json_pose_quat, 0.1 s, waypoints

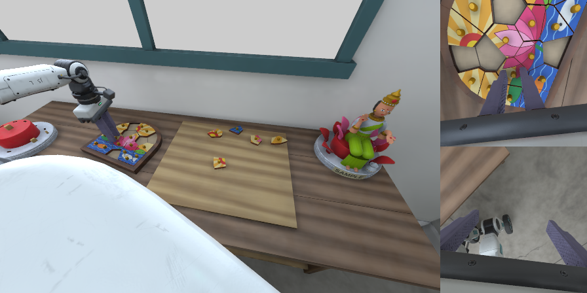R 321 -366 184, 0 0 -100, -42 -91 0, 128. L 276 680 38, 0 0 -100, -82 -58 0, 24. Base. Head 36 47. Camera 135 46 495, 55 40 -73, 58 -81 0
{"right": {"position": [0.321, -0.366, 0.184], "rotation": [0.001, -0.976, 0.217, 0.000], "gripper": 0.128}, "left": {"position": [0.276, 0.680, 0.038], "rotation": [0.000, -0.887, 0.461, 0.002], "gripper": 0.024}, "base": [0.000, 0.000, 0.000], "head": [0.621, 0.821]}

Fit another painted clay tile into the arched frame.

{"right": {"rotation": [0.000, -0.975, 0.222, 0.000]}, "left": {"position": [0.279, 0.676, 0.053], "rotation": [0.002, -0.889, 0.457, 0.001]}, "head": [0.607, 0.822]}
